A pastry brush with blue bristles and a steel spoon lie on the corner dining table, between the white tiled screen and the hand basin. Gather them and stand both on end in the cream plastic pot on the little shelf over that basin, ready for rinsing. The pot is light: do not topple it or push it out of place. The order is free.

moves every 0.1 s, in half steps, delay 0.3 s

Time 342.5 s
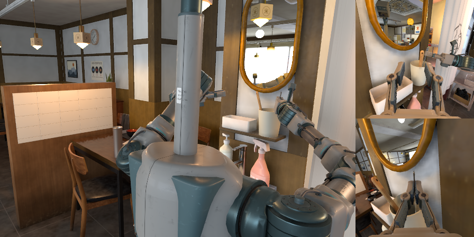C511 R612532533519484597598512483002e611565404 L551525552599484498498500400044e513509478

hold
hold
R499496496500500500530
hold
hold
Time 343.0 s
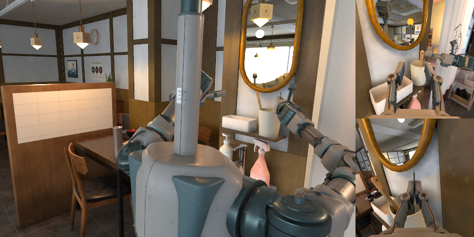C511 R612532533519484597598512483002e611564404 L551526552599484498498500400044e513509478

hold
hold
hold
hold
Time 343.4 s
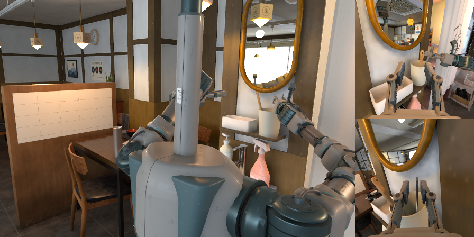C511 R612532533519484597598512483034e611564404 L551526552599484498498500400044e513509478

R499498496500500500505
hold
hold
hold
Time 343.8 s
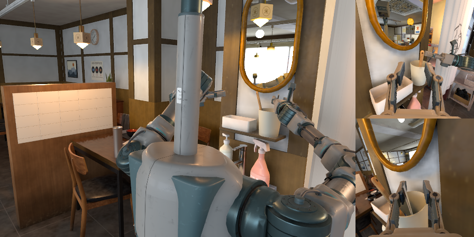C511 R612532533519484597598512483037e611564404 L551526552599484498498500400044e513509478

R499496496500500500507
hold
R496494489
R493494476
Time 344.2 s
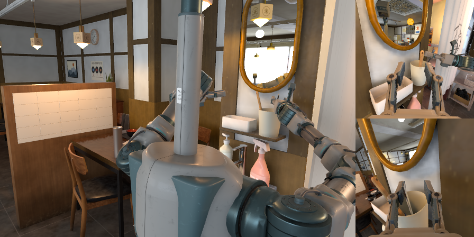C511 R612532533519484597598512483043e611564404 L551526552599484498498500400044e513509478

R493492459
R494490439
R493486422
R496482411
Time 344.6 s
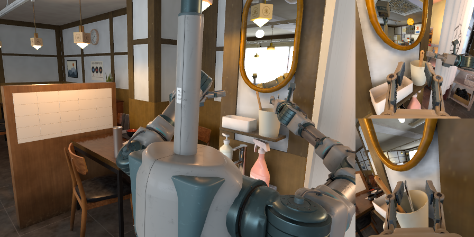C511 R610531529519485597598512482048e614565401 L551526552599484498498500400044e513509478

R500480403
R505480399
R509478399
R511478410
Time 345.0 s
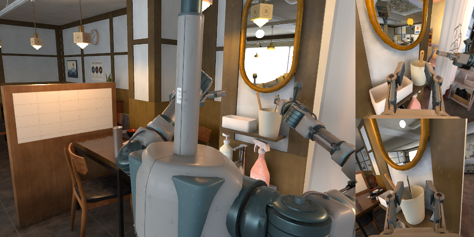C511 R610528511519485597598512482048e623565387 L551526552599484498498500400044e513509478

R509482426
R506486448
R503490470
R501494486
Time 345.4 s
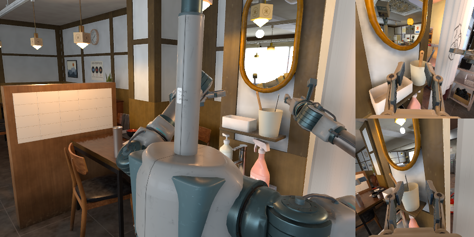C511 R611525494519485597598512482048e629564374 L551525552599484498498500400044e513509478

hold
hold
hold
hold
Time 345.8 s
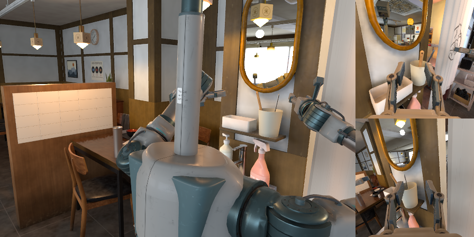C511 R612524488519485597598512483048e630563367 L551526552599484498498500400044e512509478

hold
R498498500
hold
hold
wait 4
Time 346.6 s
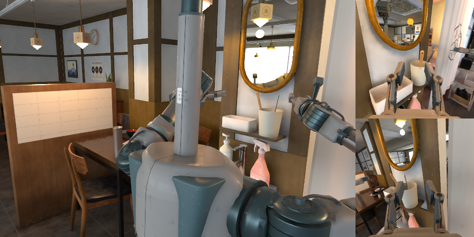C511 R612524488519485597598512483048e630563368 L551526552599484498498500400044e512509478

hold
hold
hold
hold
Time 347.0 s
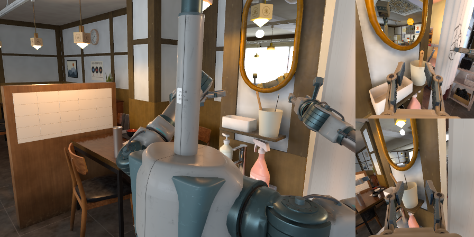C511 R612524488519485597598512483048e630563368 L551526552599484498498500400044e512509478

hold
hold
hold
hold
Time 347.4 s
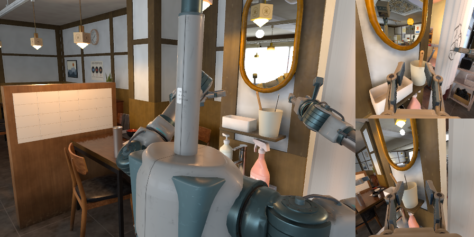C511 R612524488519485597598512483048e630563368 L551526552599484498498500400044e512509478

done
